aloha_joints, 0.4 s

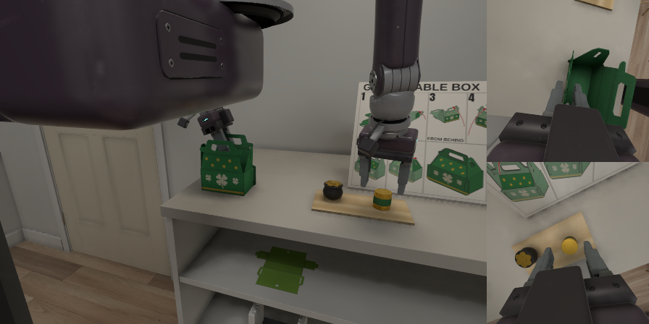R joints 33 41 46 83 -46 -7 29, 412 -394 66, 26 -7 -96, -27 -96 -1, 61. L joints -15 64 10 87 -119 -29 48, 465 -21 84, -5 -43 -90, -100 1 4, 23. Torso joints 847. Base. Camera -196 -304 290, 89 33 -30, 34 -94 -2
[-0.268, 1.112, 0.177, 1.512, -2.073, -0.506, 0.843, 0.24, 0.575, 0.720, 0.800, 1.444, -0.795, -0.119, 0.503, 0.65, 0.847, 0.000, 0.000, 0.000]

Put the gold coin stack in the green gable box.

[-0.232, 1.015, 0.164, 1.596, -2.135, -0.529, 0.877, 0.24, 0.571, 0.747, 0.882, 1.330, -0.743, -0.121, 0.456, 0.58, 0.847, 0.000, 0.000, 0.000]
